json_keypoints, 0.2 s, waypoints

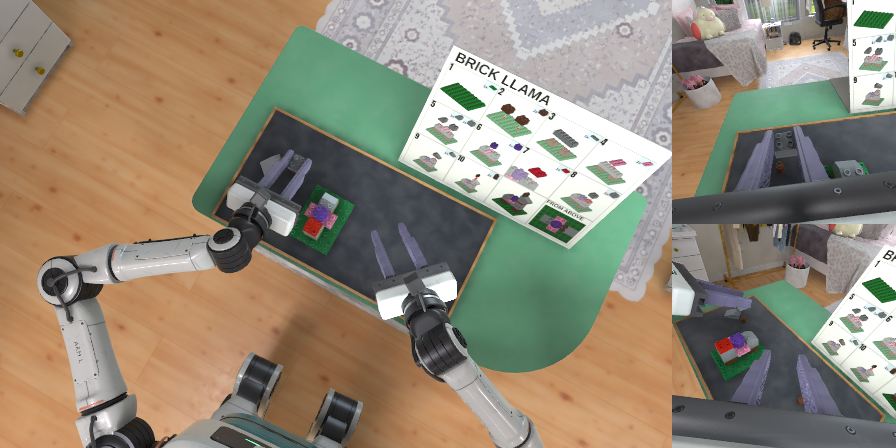R 588 -42 965, 60 50 -62, 64 -77 0, 41. L 661 186 913, 86 -5 -51, -6 -100 0, 30. Camera 418 -13 1877, 16 8 -98, 40 -92 -1
{"right": {"points": [515.1, -102.2, 1039.3, 567.9, -18.2, 965.1, 607.3, -65.1, 965.3]}, "left": {"points": [558.3, 191.7, 974.5, 659.7, 160.8, 913.0, 662.7, 210.7, 913.1]}}

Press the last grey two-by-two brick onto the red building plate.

{"right": {"points": [515.0, -102.3, 1039.2, 567.9, -18.4, 965.0, 607.2, -65.3, 965.2]}, "left": {"points": [520.4, 162.4, 986.6, 621.8, 144.7, 924.1, 623.3, 164.7, 924.1]}}
